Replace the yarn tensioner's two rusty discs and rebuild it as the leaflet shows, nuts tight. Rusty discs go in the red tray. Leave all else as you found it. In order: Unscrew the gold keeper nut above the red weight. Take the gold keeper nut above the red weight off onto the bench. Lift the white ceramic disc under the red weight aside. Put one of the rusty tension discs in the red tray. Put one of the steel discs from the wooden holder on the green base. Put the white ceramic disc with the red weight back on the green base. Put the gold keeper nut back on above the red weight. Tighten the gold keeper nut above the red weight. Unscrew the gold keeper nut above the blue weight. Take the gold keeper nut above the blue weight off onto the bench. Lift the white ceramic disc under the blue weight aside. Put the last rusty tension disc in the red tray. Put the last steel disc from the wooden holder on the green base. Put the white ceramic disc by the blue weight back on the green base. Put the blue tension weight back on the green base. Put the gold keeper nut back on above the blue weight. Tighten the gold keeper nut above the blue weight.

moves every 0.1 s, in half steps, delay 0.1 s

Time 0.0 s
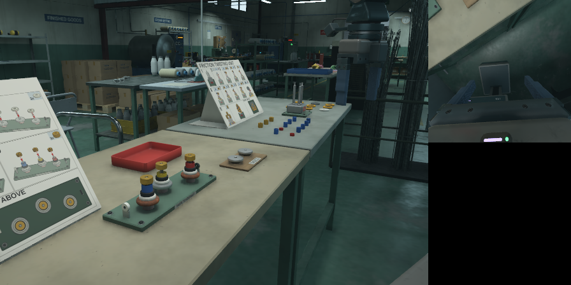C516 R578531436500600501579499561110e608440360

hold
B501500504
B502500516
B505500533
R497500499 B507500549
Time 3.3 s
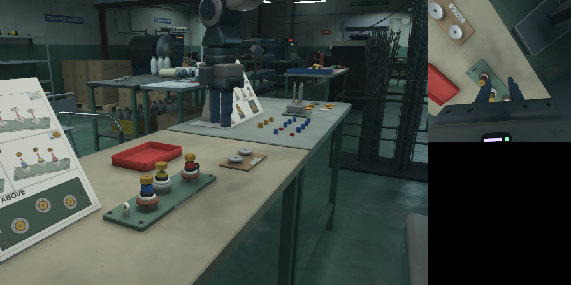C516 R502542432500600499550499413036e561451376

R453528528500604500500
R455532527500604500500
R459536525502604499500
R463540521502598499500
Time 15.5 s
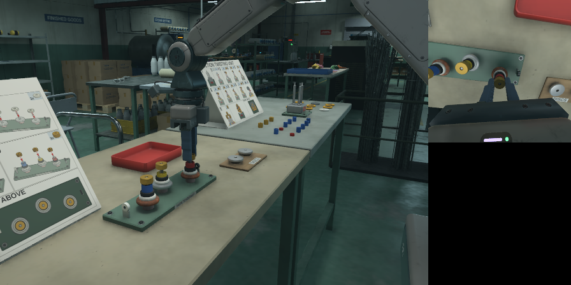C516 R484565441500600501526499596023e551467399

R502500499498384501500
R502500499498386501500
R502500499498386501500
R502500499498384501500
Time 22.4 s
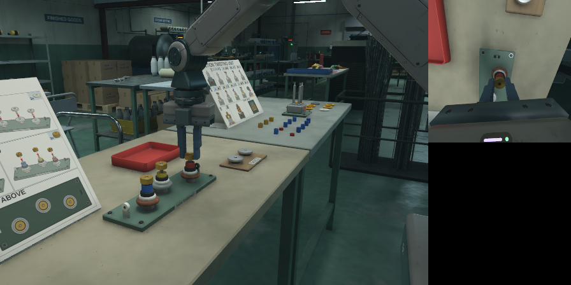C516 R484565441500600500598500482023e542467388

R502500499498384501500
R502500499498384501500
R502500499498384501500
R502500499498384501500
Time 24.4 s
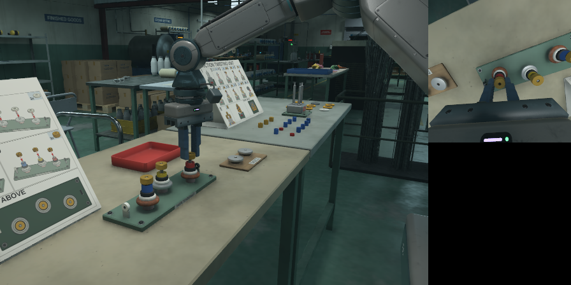C516 R485565441500600500437500422023e563474416

R500496500500482500500
R499494498
R499496498
R500498500500500500500
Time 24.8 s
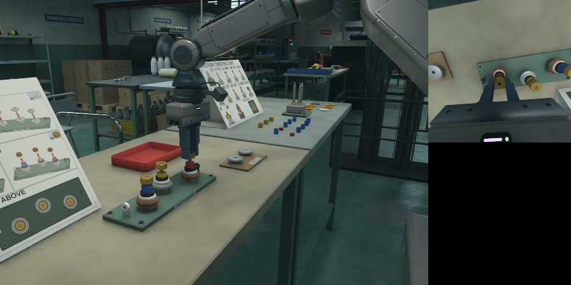C516 R485564441500600500448500415023e564475417

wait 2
R500484500
R504468500500506500500
R528464503500532500500
R555474505500562500500
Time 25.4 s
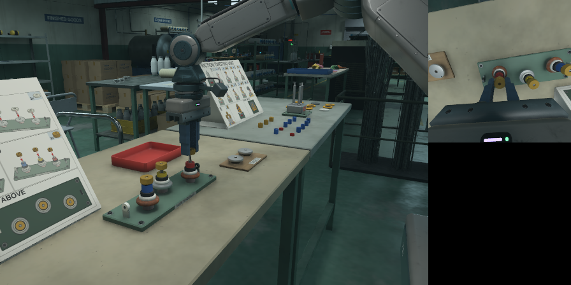C516 R485561441500600500446500416023e564473416

R581488509500588500500
R594508512499602498500
R582540511499606498500
R561570509499606498500
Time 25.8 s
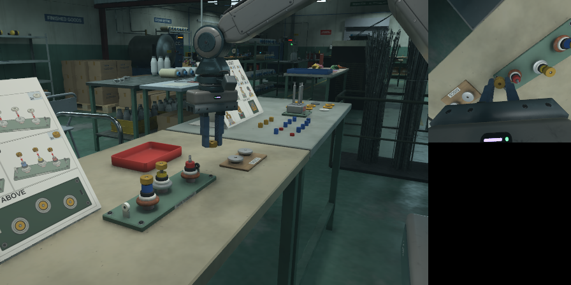C516 R500558443500600500408500460023e573463410

R537590505499606498500
R519594502501598497500
R506574499501566497500
R502548499502530499500
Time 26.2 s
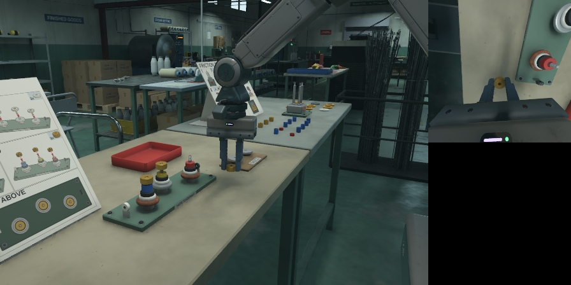C516 R509576444500600500406500535023e570464409

R503522501
hold
R500500500
hold
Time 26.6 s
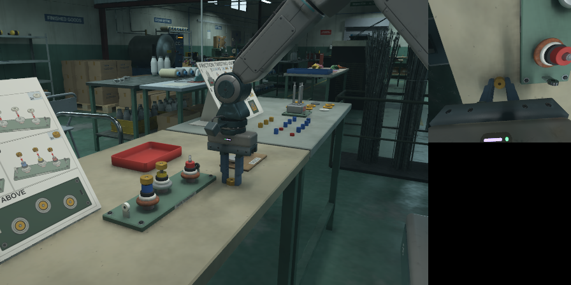C516 R510582444500600500412500547023e567466410

R500500500500500500511
hold
R500498500
R500486500498500501500
R500470500498506501509
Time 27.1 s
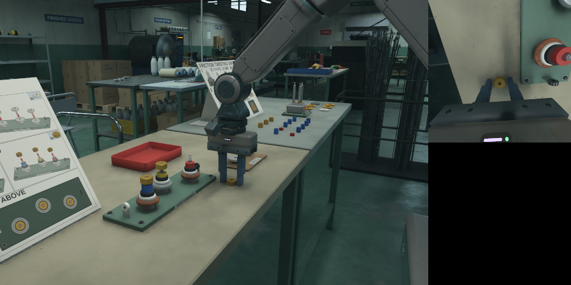C516 R510582444500600500412500547034e567466410

R500446500500540500500
R497424499502578499500
R486416498500596500500e501468453
R472422497499600498500e491478462
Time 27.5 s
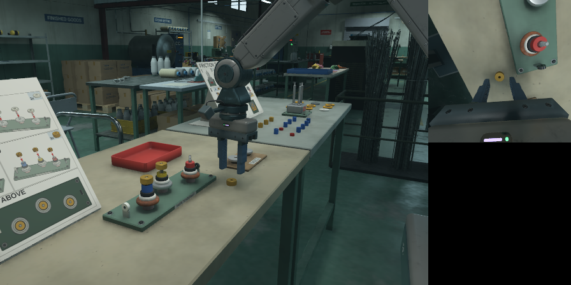C516 R510572444500600500429500570043e568461404

R452444496499600498500
R430464490499600498500
R418486489499600498500
R419500491500594500500
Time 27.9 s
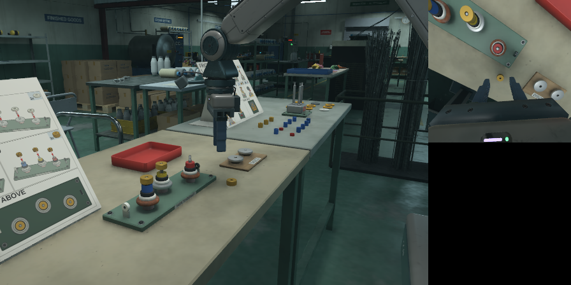C516 R500559443500600500495500600043e563459398

R434512491502568499500
R453518493500540500500
R477514497500518500500
R494506501
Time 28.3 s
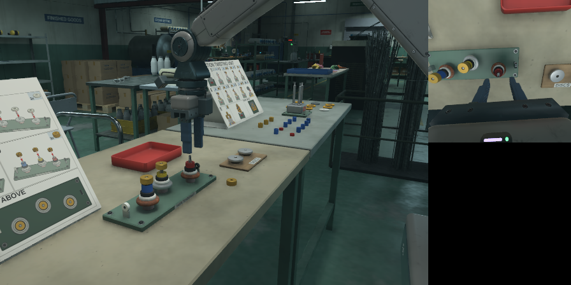C516 R485560441500600500545500589043e551465396

hold
hold
R501524502
R499548503
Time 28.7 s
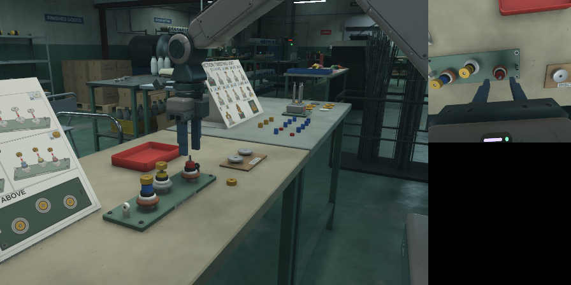C516 R484561441500600500547500588043e551466396

R499560503
R500556500500500500494
R502534499
R500514500
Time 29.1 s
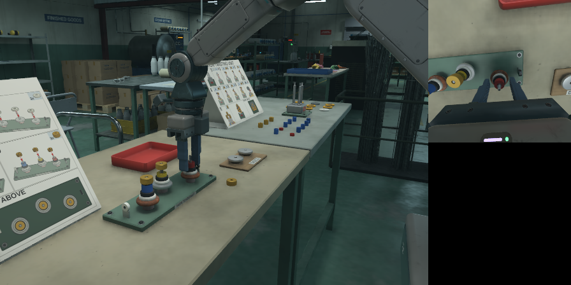C516 R484572441500600500547500588037e547470399

hold
hold
R500500500500500500497
hold
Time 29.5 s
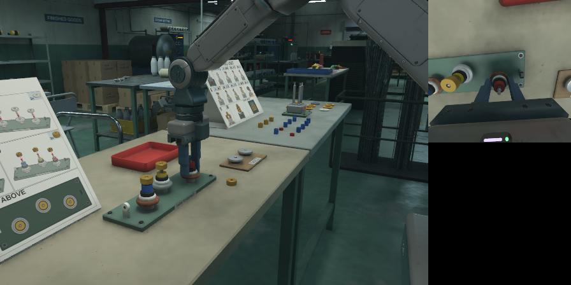C516 R484574441500600500547500588037e547470399

R500500500500500500465
hold
hold
hold
R500486500
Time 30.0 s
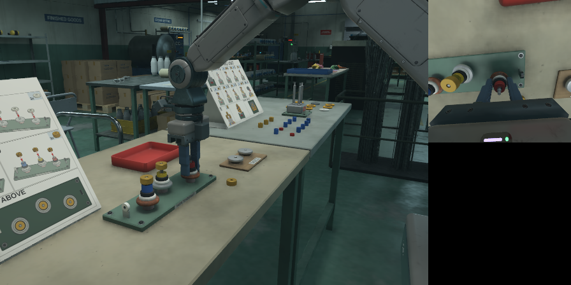C516 R484574441500600500547500588032e547470399

R500470500
R500458500
R500454500
R502452499
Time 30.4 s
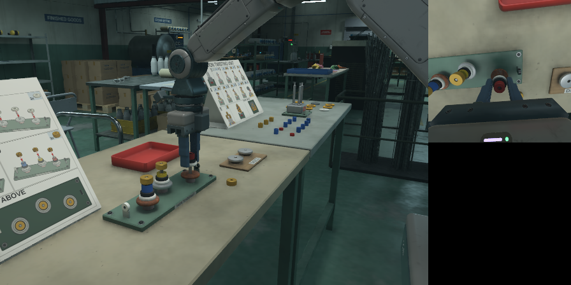C516 R484568441500600500547500588032e548468398

R504452498
R519460489
R537472481
R558492469
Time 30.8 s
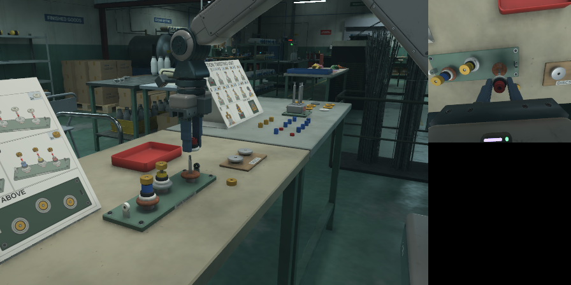C516 R487559440500600500547500588032e552464395

R567512465
R558546469
R541576479
R524594489
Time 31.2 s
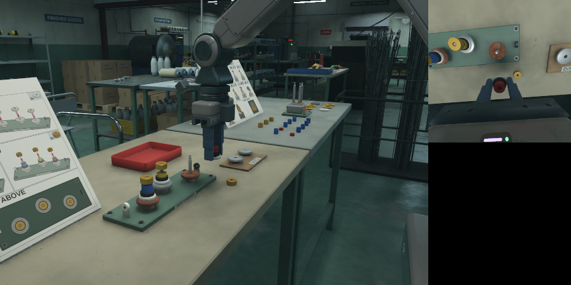C516 R499564433500600500547500588032e559457391

R511590495
R503566497
R499542498
R500518500
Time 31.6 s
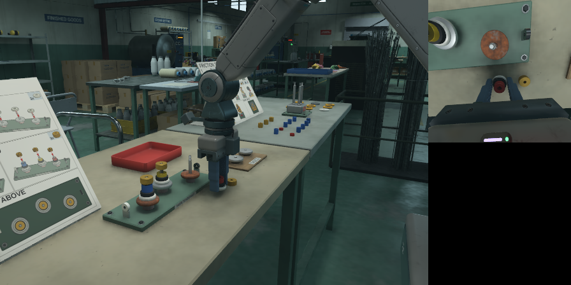C516 R501581432500600500547500588032e555462395

hold
hold
R500500500
R500500500500500500511
hold
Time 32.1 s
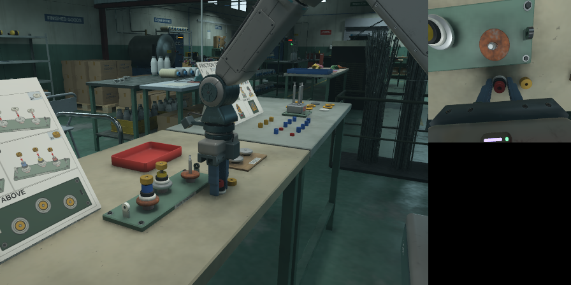C516 R501583432500600500547500588032e554463396

hold
hold
R500496500
R500470500
R500440500501500502512
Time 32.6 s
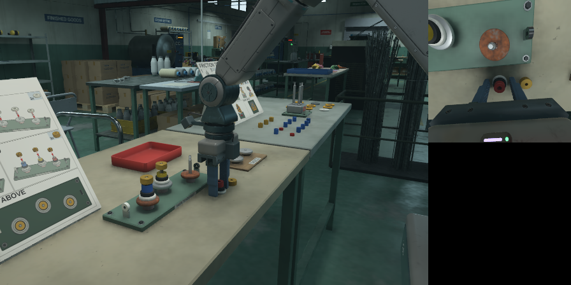C516 R501583432500600500547500588043e554463396

R495410502506500513500
R484398509512500521500
R458416524513500525500
R431448536513500525500
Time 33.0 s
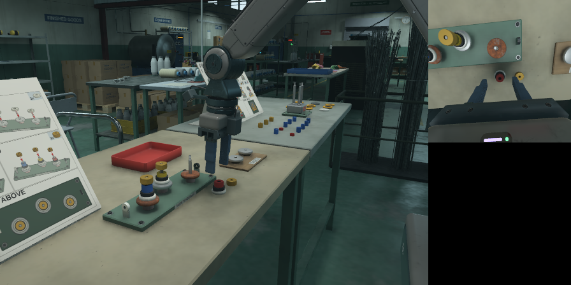C516 R500565433492600504547500588055e562455389

R423486542510500522500
R433514535509500520500
R460546523511500519500
R482570508511500519500
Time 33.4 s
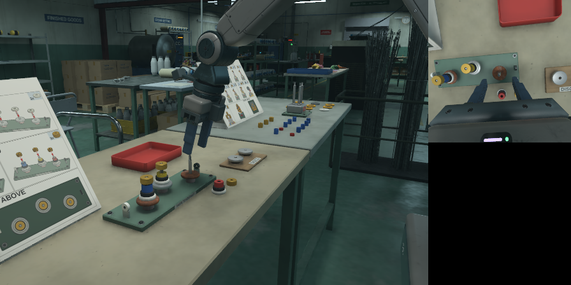C516 R486560441476596512547500588055e561457391

R496572502508500514500
R500558500504500509500
R502534499502500505500
R502512499501500502460
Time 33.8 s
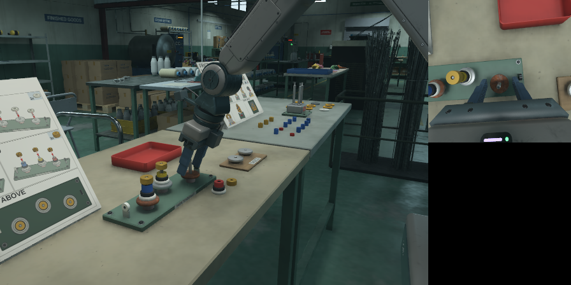C516 R483574442466592518547500588055e557461395

R502502499500500500460
R501500502500500500460
R500500500500500500490
R500500500500500500490
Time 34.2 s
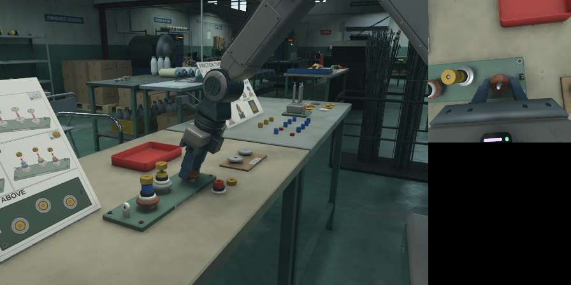C516 R483575442465592518547500588045e557461396

R500500500500500500490
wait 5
R500474500
R500444500
R502422499
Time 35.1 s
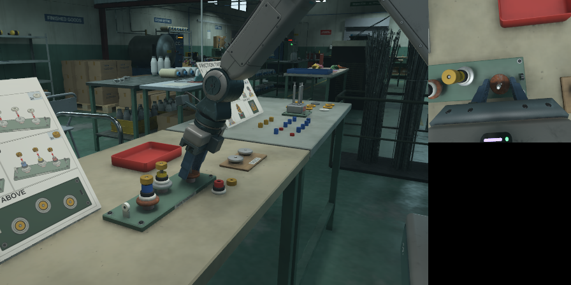C516 R483574442465592518547500588045e558461395

R497420503
R479438525
R456460549
R431482576
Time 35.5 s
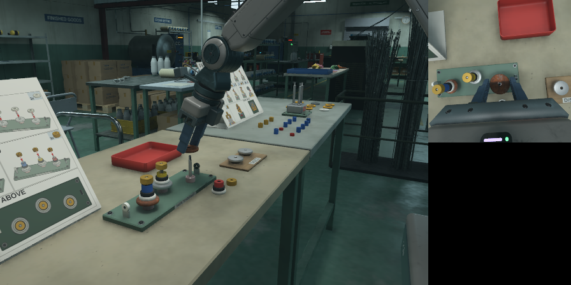C516 R482558444465592518547500588045e562456391

R415490592
R409502599
R410514601
R417538593
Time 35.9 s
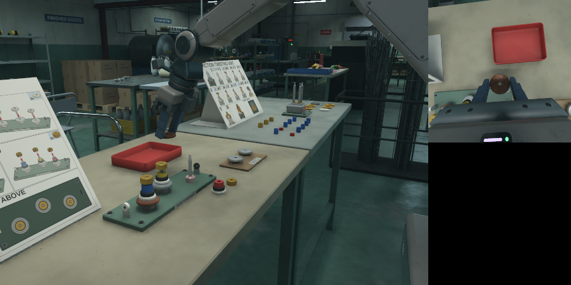C516 R468555459466592518547500588045e551470402

R428562577
R453572550
R478562523
R494534507
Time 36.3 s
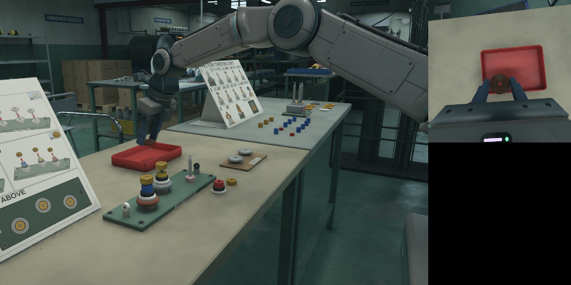C516 R451565477466592518547500588045e538495413

hold
hold
hold
R501522497
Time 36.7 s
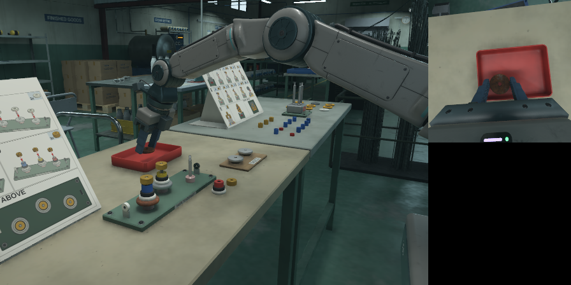C516 R450571479465592518547500588045e537498414

R501546497
R502550499
R503534501
R502516499
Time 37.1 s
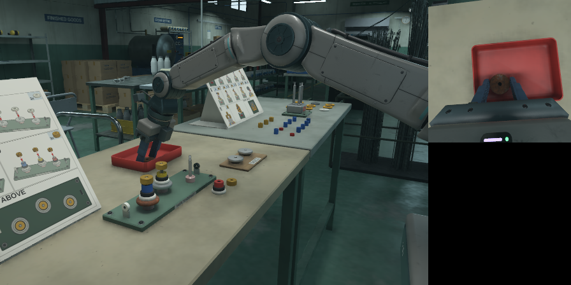C516 R450580479466592518547500588045e536500415

hold
hold
R500502500500500500511
hold
hold
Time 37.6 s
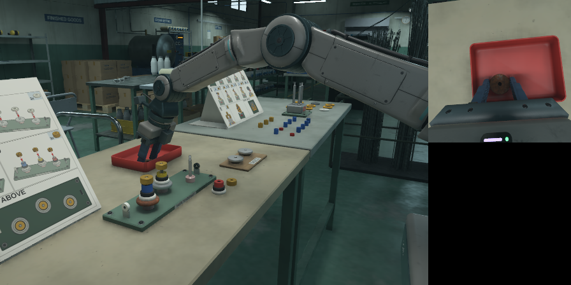C516 R450581479465592518547500588053e536501415

hold
R500498500
R500476500
R504450500499502498500
R527436501498508495500
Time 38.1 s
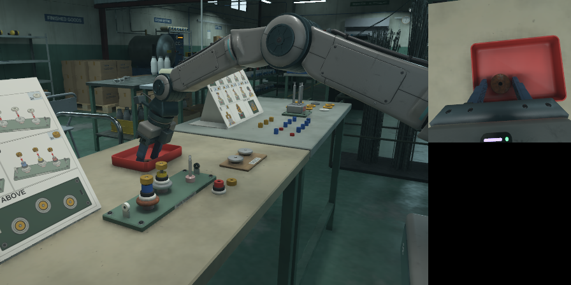C516 R450579479465592518547500588056e536500415

R558446502492516488500
R592462504488524483500
R615476502487526482500e545440497
R626488502487528482500
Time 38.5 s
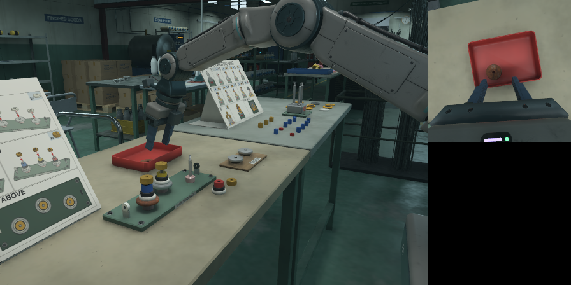C516 R461568479474595517556500583056e540490413

R628496501485528483500
R628502501483528482500
R628506501481528482500
R623512501482528484500
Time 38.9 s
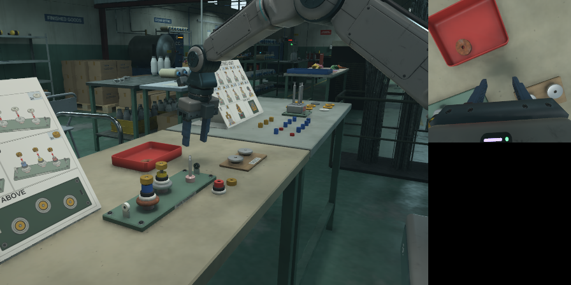C516 R488567479489599511572500569056e551479412

R614520498483526486500
R583526499490516492500
R548528500496506495500
R522520499
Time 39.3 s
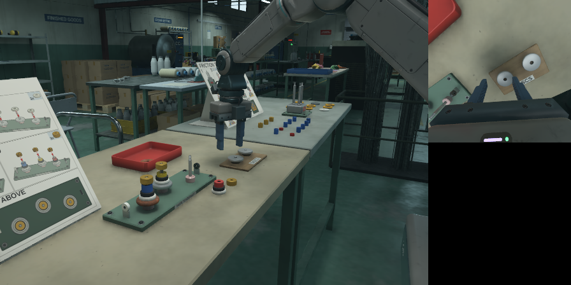C516 R511570479499600501583500556056e558475414

hold
hold
hold
R500512500
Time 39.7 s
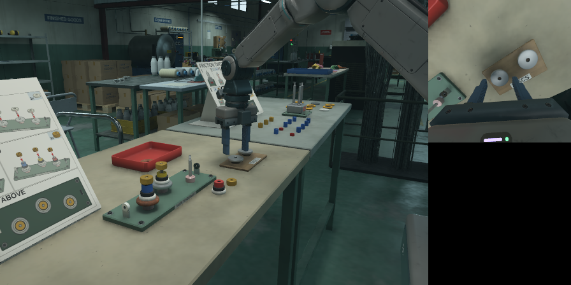C516 R514573479500600500583500556056e558475414

R500526500
R500532500
R500530500
R500518500
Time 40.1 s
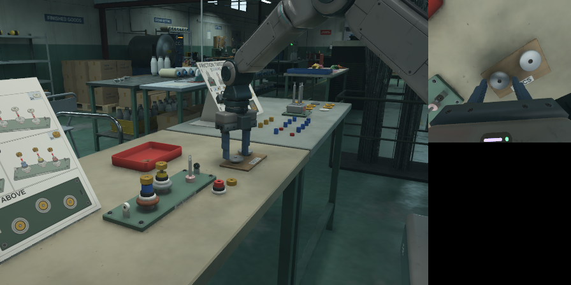C516 R514577479500600500583500556056e558477415

R501508502
hold
R500500500
R500500500500500500460
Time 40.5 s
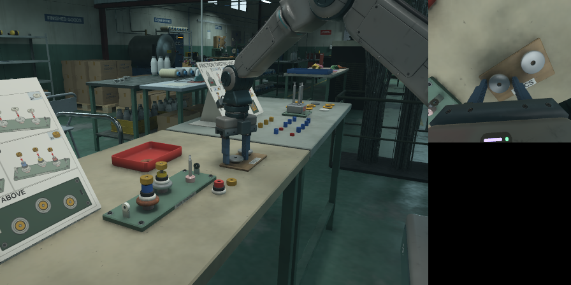C516 R514580479500600500583500556056e557478416

R500500500500500500460
R500500500500500500460
R500500500500500500490
R500500500500500500490
R500500500500500500490
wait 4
R500488500
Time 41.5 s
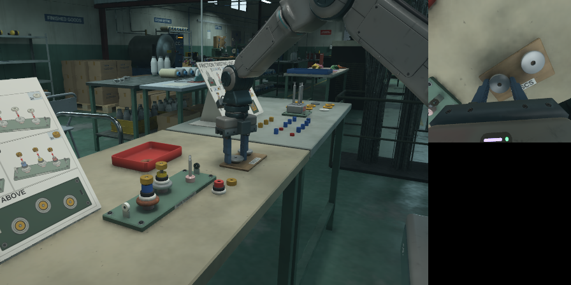C516 R514580479500600500583500556045e557478416

R497470499500498500500
R491438489500488500500
R479412472500476500500
R459414444500470500500
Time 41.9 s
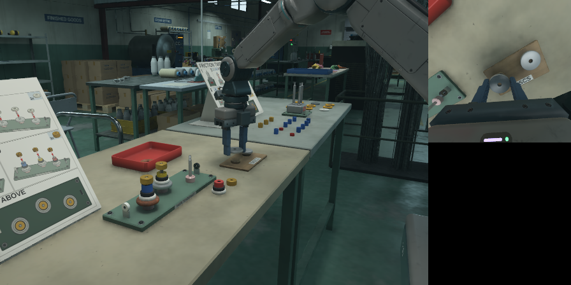C516 R513574479500600500581500559045e558475414

R439436420498468501500
R426466406500468500500
R424486401500468500500
R421500400500466500500
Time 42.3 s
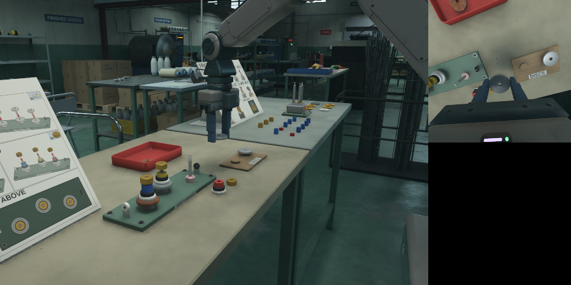C516 R502560464500600500566500576045e557467404

R425508404498468501500
R443516425498480501500
R464520450500490500500
R483514477
